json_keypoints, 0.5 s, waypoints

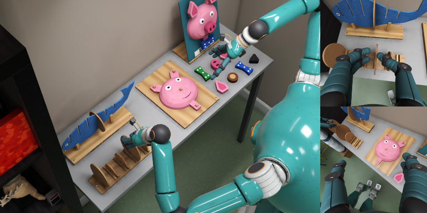R 430 -154 284, 53 40 -75, 37 -90 -22, 126, tips 0 -75 146, 12 74 147, -12 74 147. L 602 247 175, 63 -11 -77, -26 -96 -7, 14, tips 0 16 145, 12 -15 146, -12 -15 147. Base. Camera 77 1021 1778, 25 -50 -83, -89 -46 0
{"right": {"points": [366.8, -201.8, 374.8, 402.9, -88.2, 300.3, 456.9, -220.2, 268.6], "thumb": [0.0, -74.9, 145.6], "index": [11.5, 73.6, 146.7], "middle": [-11.5, 73.6, 146.7]}, "left": {"points": [526.3, 259.8, 267.2, 597.3, 230.2, 173.5, 606.2, 263.4, 176.0], "thumb": [0.0, 16.3, 145.5], "index": [11.5, -15.1, 146.4], "middle": [-11.5, -15.4, 146.6]}, "base": [0.0, 0.0, 0.000]}

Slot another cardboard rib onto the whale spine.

{"right": {"points": [366.8, -201.7, 375.0, 403.0, -88.2, 300.5, 456.9, -220.3, 268.9]}, "left": {"points": [506.4, 261.5, 232.4, 573.5, 231.3, 136.1, 582.8, 265.0, 138.3], "thumb": [0.0, 16.2, 145.5], "index": [11.5, -15.8, 146.4], "middle": [-11.5, -15.6, 146.6]}, "base": [0.0, 0.2, 0.000]}
